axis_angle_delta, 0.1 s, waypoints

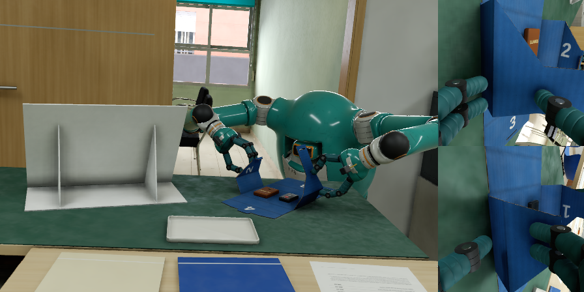R 571 43 67, -3 82 -58, -3 58 82, 36, tips 0 -27 145, 12 26 147, -12 26 147. L 563 297 76, 2 -80 -59, 3 -59 81, 45, tips 0 31 146, 12 -30 147, -12 -30 147. Base. Camera 1769 898 447, -76 -62 -21, -64 77 6

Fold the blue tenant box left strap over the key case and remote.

right position: 0.0 0.8 -0.1; rotation: -0.94 -0.30 0.14 0.8; gripper: 3.6; thumb: 0.0 0.0 0.0; index: 0.0 0.0 0.0; middle: 0.0 0.0 0.0
left position: 0.1 -2.3 -1.2; rotation: 1.00 0.01 0.00 6.5; gripper: 4.6; thumb: 0.0 0.0 0.0; index: 0.0 0.0 0.0; middle: 0.0 0.1 0.1
base: 0.0 0.0 0.0
